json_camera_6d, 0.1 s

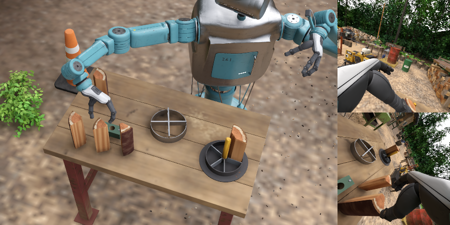R -267 19 1760, -3 89 46, 96 15 -23, 67, tips 16 6 125, 21 87 126, 5 88 126. L 481 -188 1671, -80 58 14, -37 -67 65, 96, tips 15 12 123, 21 -106 124, 4 -106 125. Base. Camera 2391, 3 -62 -79
{"right": {"position": [-0.267, 0.019, 1.760], "rotation": [0.273, -0.431, 0.860, 0.961, 0.154, -0.228], "gripper": 0.067, "thumb": [0.016, 0.006, 0.125], "index": [0.021, 0.087, 0.126], "middle": [0.005, 0.088, 0.126]}, "left": {"position": [0.481, -0.188, 1.671], "rotation": [-0.469, -0.466, -0.750, -0.374, -0.665, 0.647], "gripper": 0.096, "thumb": [0.015, 0.012, 0.123], "index": [0.021, -0.106, 0.124], "middle": [0.004, -0.106, 0.125]}, "base": [0.000, 0.000, 0.000]}

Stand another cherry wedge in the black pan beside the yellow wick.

{"right": {"position": [-0.274, 0.020, 1.761], "rotation": [0.283, -0.429, 0.858, 0.958, 0.166, -0.233], "gripper": 0.067, "thumb": [0.016, 0.005, 0.125], "index": [0.021, 0.087, 0.126], "middle": [0.005, 0.088, 0.126]}, "left": {"position": [0.481, -0.188, 1.671], "rotation": [-0.469, -0.466, -0.750, -0.374, -0.665, 0.647], "gripper": 0.096, "thumb": [0.015, 0.012, 0.123], "index": [0.021, -0.106, 0.124], "middle": [0.004, -0.106, 0.125]}, "base": [0.000, 0.000, 0.000]}
